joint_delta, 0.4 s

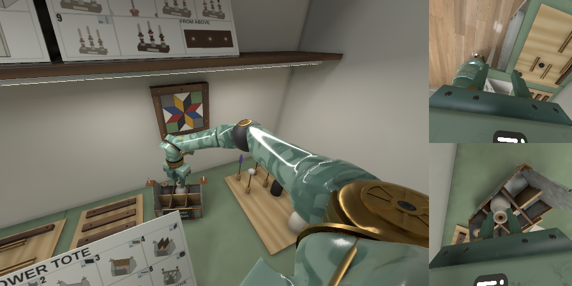R joints 85 32 -104 65 -113 82 -100, 563 -253 924, 0 0 -100, -93 -36 0, 27. L joints 77 72 -71 89 -132 113 -128, 451 477 1059, 0 0 -100, 96 -29 0, 50. Torso joints 405. Base. Head -42 34. Camera 111 -59 1460, 62 -55 -56, -67 -74 0

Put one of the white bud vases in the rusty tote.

R497497500494501497499494 B500500500 E501500
